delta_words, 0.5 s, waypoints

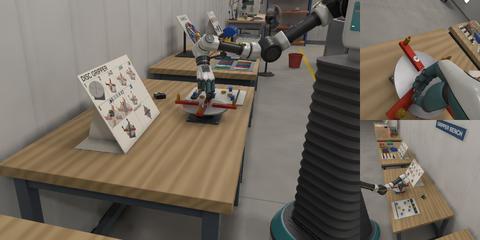R 133 422 1394, 1 100 -1, 14 -1 -99, 11, tips 15 33 124, 25 58 126, 7 60 125, -10 43 56, -22 42 51. Base. Camera 1327, 0 36 93, 100 -1 0

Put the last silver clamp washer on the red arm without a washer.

R right 0 open 5t500497500i500503500m500503500r500500500l501499501 B500500500
